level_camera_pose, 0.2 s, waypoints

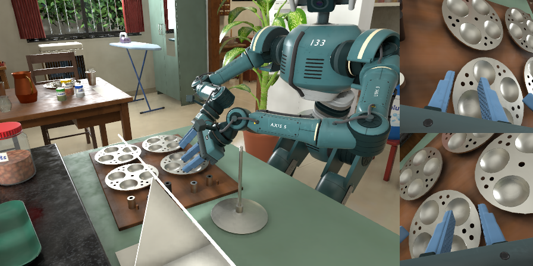R -68 414 917, -68 68 -28, -12 27 95, 35. L -50 413 776, -73 68 10, -12 -28 95, 35. Base. Camera 1270, -1 38 93, 100 3 0
R483604479432568472488527595035 L487603444427568510488472595035 B500500500

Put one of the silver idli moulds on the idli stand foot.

R483608479432568472488527595035 L487608445428568510488472595035
